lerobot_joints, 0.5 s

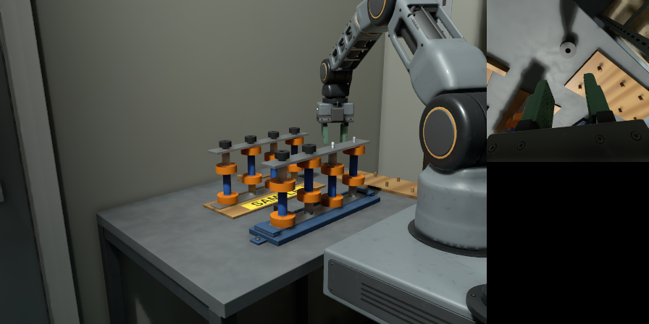R joints 31 40 80 0 60 12, 522 -275 960, 0 0 -100, -68 -74 0, 40. Torso joints 506. Base. Camera -170 634 1182, 75 -62 -25, -64 -77 -3
{"j1.pos": 30.9, "j2.pos": 40.1, "j3.pos": 80.1, "j4.pos": 0.3, "j5.pos": 59.8, "j6.pos": 11.5, "grip.pos": 42, "t1.pos": 506.0, "forward.pos": 0.0, "left.pos": 0.0, "turn_left.pos": 0.0}

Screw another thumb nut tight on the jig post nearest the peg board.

{"j1.pos": 31.9, "j2.pos": 46.9, "j3.pos": 76.8, "j4.pos": 0.2, "j5.pos": 56.1, "j6.pos": 8.3, "grip.pos": 42, "t1.pos": 506.0, "forward.pos": 0.0, "left.pos": 0.0, "turn_left.pos": 0.0}
